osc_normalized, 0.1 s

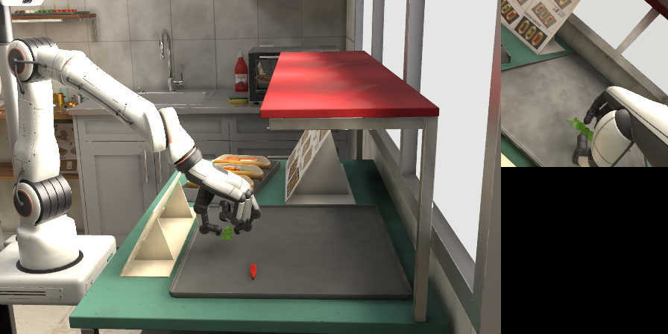R 563 -159 28, 0 0 -100, 99 14 0, 13, tips 24 41 155, 25 89 156, 9 63 92, -14 59 82, -31 58 74. Base. Camera 720 -1406 540, -8 96 -27, 100 8 -2

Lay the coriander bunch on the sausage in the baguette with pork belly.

[-0.007, 0.135, 0.022, 0.011, -0.002, 0.083, 1.00, 0.000, 0.000, 0.000, 0.000, 0.000, 0.000, 0.000, 0.000, 0.000, 0.000, 0.000, 0.000, 0.000, 0.000, 0.000, 0.000, 0.000, 0.000]
